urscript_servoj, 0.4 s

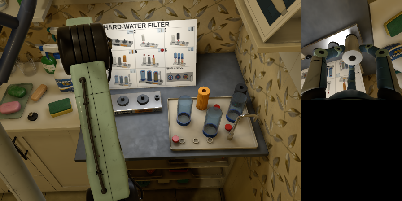R joints -37 29 93 -6 53 -22, 414 319 133, 0 0 -100, 45 89 0, 40, tips 0 -26 146, 24 15 146, -25 15 146. Torso joints 280. Base. Camera -166 -179 910, 58 27 -77, 37 -93 -4
servoj([-0.6509, 0.4976, 1.6165, -0.1070, 0.9245, -0.3905])
rq_move(184)
set_thumb([0.000, -0.026, 0.146])
set_index([0.024, 0.015, 0.146])
set_middle([-0.025, 0.015, 0.146])
set_torso([0.280])
set_base([0.000, 0.000, 0.0000])

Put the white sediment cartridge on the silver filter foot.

servoj([-0.6507, 0.4968, 1.6167, -0.1053, 0.9235, -0.3918])
rq_move(159)
set_thumb([0.000, -0.036, 0.147])
set_index([0.032, 0.019, 0.146])
set_middle([-0.032, 0.019, 0.146])
